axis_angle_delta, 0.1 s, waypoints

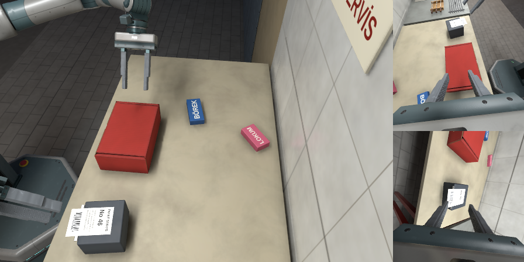R 557 -344 149, 76 13 -64, 64 8 77, 64. L 669 99 185, 0 -62 -79, -100 0 0, 60. Base. Camera 933 -628 815, -5 66 -75, 100 9 1

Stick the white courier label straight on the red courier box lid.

right position: -0.1 0.1 -2.0; rotation: -0.91 -0.25 0.34 1.0
left position: 0.0 0.0 -0.1; rotation: -0.52 0.73 -0.44 0.2
base: 0.1 0.0 0.0
